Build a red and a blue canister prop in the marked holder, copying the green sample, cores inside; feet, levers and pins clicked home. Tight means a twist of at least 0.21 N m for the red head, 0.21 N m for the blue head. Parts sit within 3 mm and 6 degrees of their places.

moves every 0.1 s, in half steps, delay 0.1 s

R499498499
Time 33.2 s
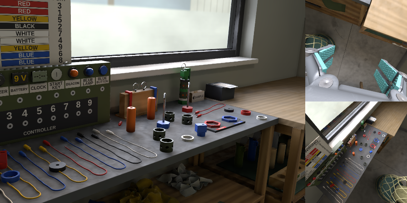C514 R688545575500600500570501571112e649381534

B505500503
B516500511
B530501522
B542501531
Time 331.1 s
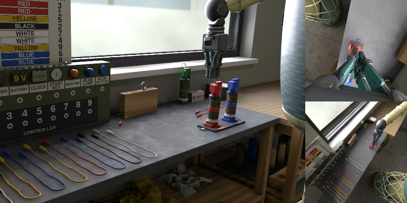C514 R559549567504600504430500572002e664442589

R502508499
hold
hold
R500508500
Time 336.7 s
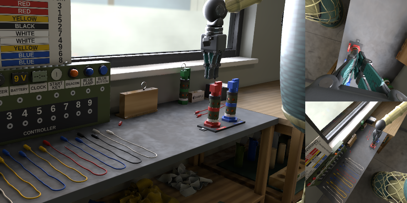C514 R557550567504600504430500572002e662442589

R501508502
hold
hold
R501502502
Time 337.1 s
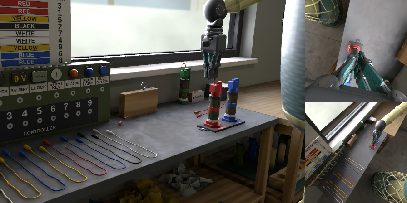C514 R557550567504600504430500572002e662442589

R503496500
R503494498
R504496492
R502502493
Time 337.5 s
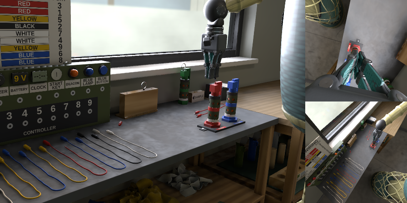C514 R558549567504600503430500572002e663442589

R500504497
R500506500
R500508500
hold
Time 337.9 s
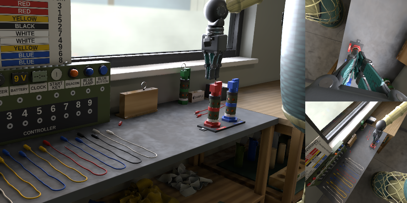C514 R558550566504600504430500572002e663442589

hold
R500502500
R501496502
R501494504
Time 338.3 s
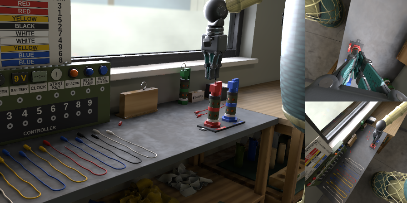C514 R558550567504600504430500572002e663442589

R501496507
R499502506
R498506501
R499506498
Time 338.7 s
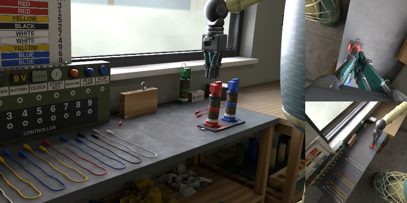C514 R558550568504600504430500572002e663442589

R500508500
hold
hold
R500502500
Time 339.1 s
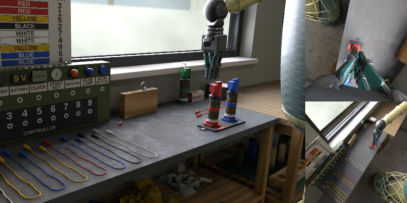C514 R558550568504600504430500572002e663442589

R502496499
R502496493
R504496489
R503500490e503506500
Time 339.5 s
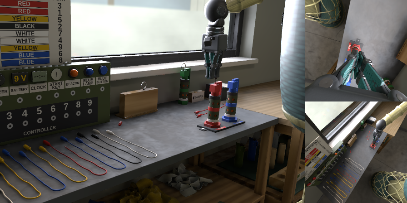C514 R559549567504600504430500572002e664442588

R499504496e501508502
R499508498
R500508500
hold
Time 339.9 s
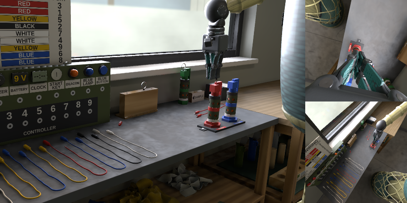C514 R559550566504600504430500572002e664443589

hold
R500502500
R498496501
R494496505
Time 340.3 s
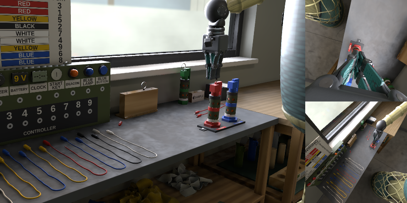C514 R559550567504600504430500572002e664443589

R491496507
R494500505
R496504501
R500506500
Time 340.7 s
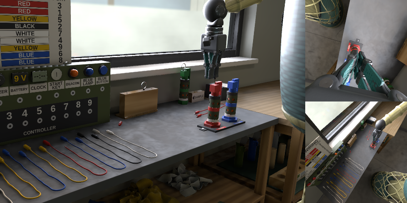C514 R558550568504600504430500572002e663442589

R500508500
hold
hold
R500502500
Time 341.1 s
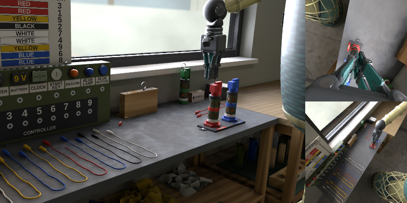C514 R558550568504600504430500572002e662442589

R503496500
R506496501
R510496500
R509500498
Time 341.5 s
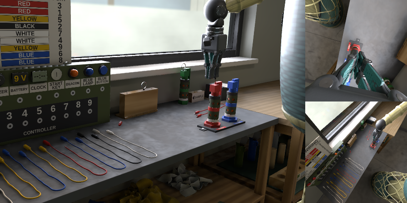C514 R559549568504600503430500572002e665443588

R503504498
R500508500
R500508500
R500508500
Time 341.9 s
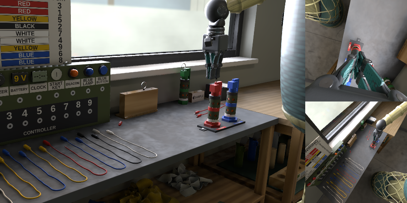C514 R559550568504600504430500572002e664443588

hold
hold
R500502500
R500496500
R492494493
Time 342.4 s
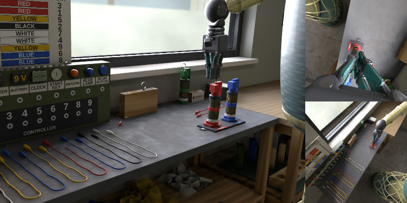C514 R559550568504600504430500572002e665443588

R486496485
R487502487
R495504494
R500506500
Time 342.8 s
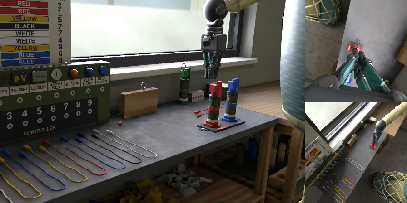C514 R557550566504600504430500572002e661441589

R503508500
hold
hold
R501502502
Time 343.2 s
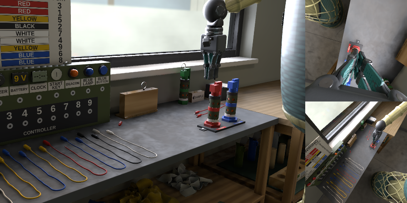C514 R557550566504600504430500572002e661441589

R501496502e507510499
hold
hold
hold
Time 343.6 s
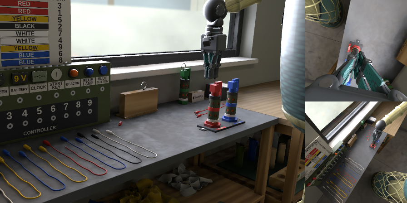C514 R558549566504600503430500572002e662442589

hold
hold
R502498499
hold
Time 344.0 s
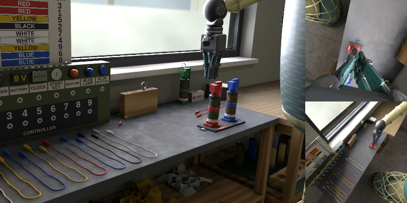C514 R557549566504600504430500572002e662442589

R499498498
hold
hold
R500496500498500504500
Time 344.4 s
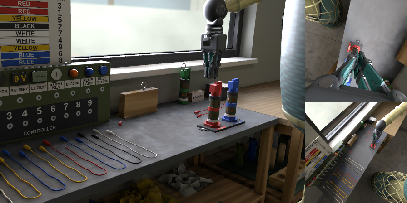C514 R557549566504600504430500572002e662442589

R498494501495500507500
R500494503490500510500
R501494504487500513500
R501496504488500514500
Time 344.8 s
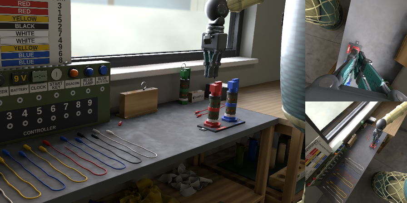C514 R557548567498600498430500572002e670447588

R500500503491500512500
R498500501495500507500
hold
hold
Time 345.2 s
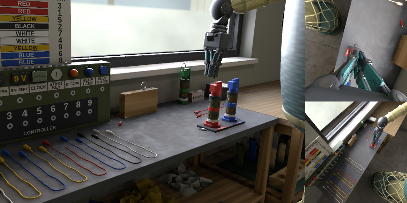C514 R557548568491599492430499572002e675451586

hold
hold
hold
hold
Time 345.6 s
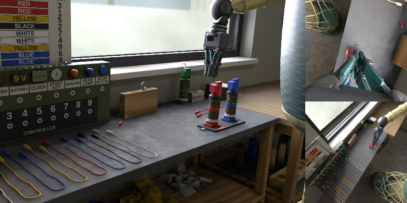C514 R557548568491599492430499572002e675450586

hold
R502500499
R503500500
R502502499
R500506500
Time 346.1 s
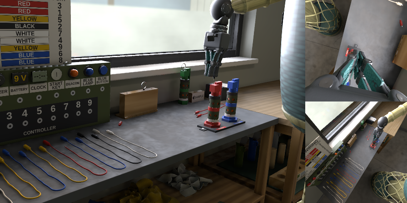C514 R558548568491599492430499572002e676451586

R499508498
R499506498
hold
hold
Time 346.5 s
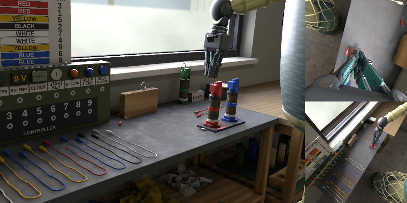C514 R558549568492599493430499572002e675450587

R499502498
R499498498
hold
hold
R499500498
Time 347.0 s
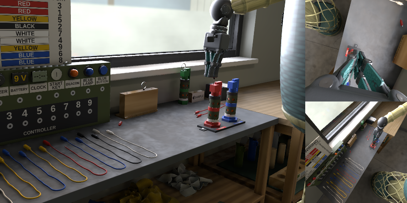C514 R558549568491599492430499572002e675451586

R499502498
hold
hold
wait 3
R499502498
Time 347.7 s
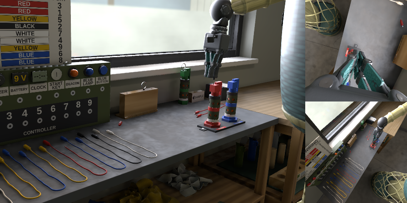C514 R558549568491599492430499572002e675451587

R499506498
R499508498
R499510498
R500510500
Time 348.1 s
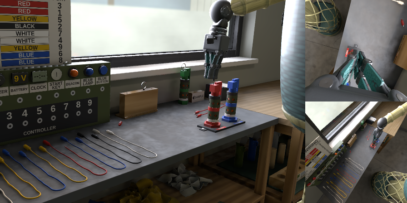C514 R558550567492599492430500572002e674450587

R500512500
R500514500
R500512500
R500512500
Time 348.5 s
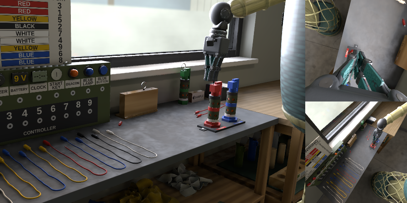C514 R558552567492599492430500572002e673450587

R500514500
R500516500
R501520502
R500518500
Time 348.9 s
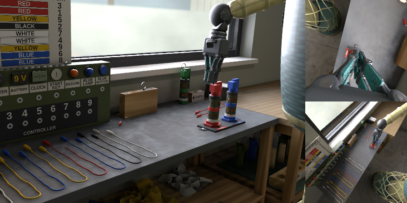C514 R558554567492599492430500572002e672450587

R500516500
R500520500
hold
hold
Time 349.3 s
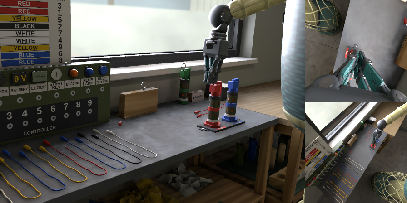C514 R557554567492599493430499572002e671450588

hold
R501510502
R500504500
R500500500
R500496500498500501500
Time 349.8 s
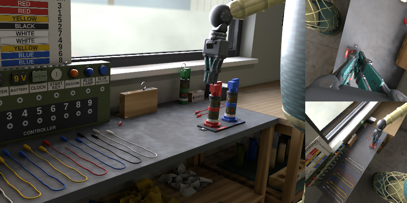C514 R557554567492599492430500572002e672450587

hold
R499496498
hold
hold
R499498498500500500500
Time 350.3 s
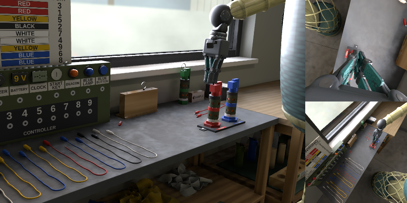C514 R558554568491599491430500572002e673450587

hold
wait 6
R499500498500500500516
hold
hold
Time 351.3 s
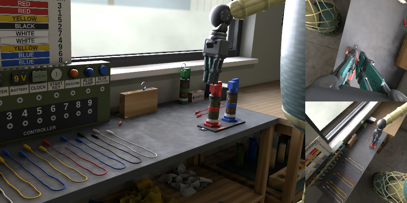C514 R557554568491599491430500572022e673450587

hold
R502494499
R499476498502500499500
R499456498
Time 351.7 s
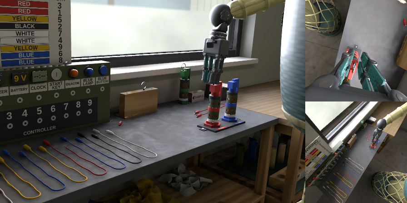C514 R558552568491599491430500572022e673450587

R496442498
R493444501
R482462509
R466486519502498499500
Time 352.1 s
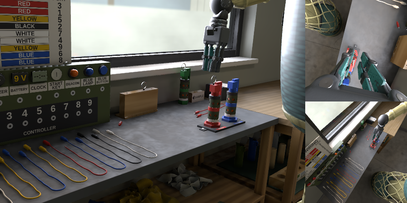C514 R556541568491599492431500572022e675448586

R453504527503498498500e435464515
R443516532502498496500e420464517
R433524537502498496500e402464518
R422530543505498496500e391470517
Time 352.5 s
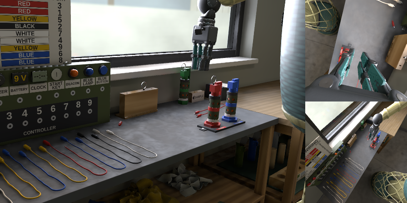C514 R544544575494600493429501571022e657439589

R417532547e389478513
R415532547504498499500e393488510
R417530547506498498500e397496507
R419532546506498498500e401502504
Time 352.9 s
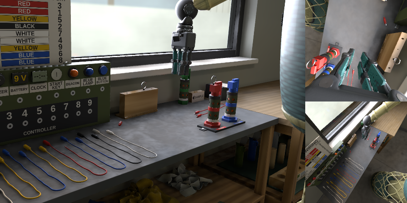C514 R525552585497600496428501570022e633436591

R419532548506498498500e402508501
R420532544e408516499
R430526540504498499500e421516496
R443522534504498499500e432516495
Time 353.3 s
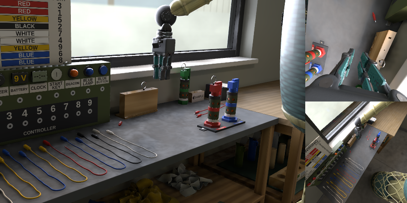C514 R508559594500600498427501569022e612439591

R458514525e454512496
R474508515503500500500e472506497
R488504507e489504499
hold
